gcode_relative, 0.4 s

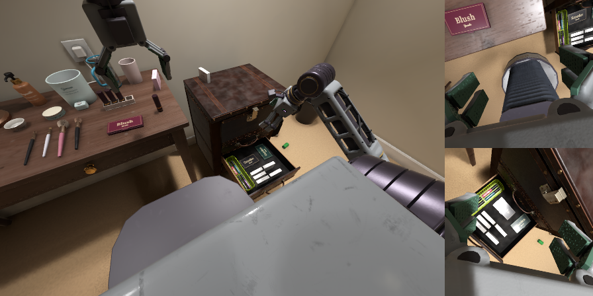R 427 -447 733, 46 6 -89, 53 -82 22, 112. L 506 -34 957, 0 0 -100, 0 -100 0, 112. Camera 90 -38 1151, 54 -29 -79, -48 -88 0

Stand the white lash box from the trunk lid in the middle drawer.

T1 G91 G1 X52.9 Y26.3 Z51.0 A5.5 B-0.5 C-8.6 S111.9
T2 G91 G1 X0.0 Y-0.1 Z0.0
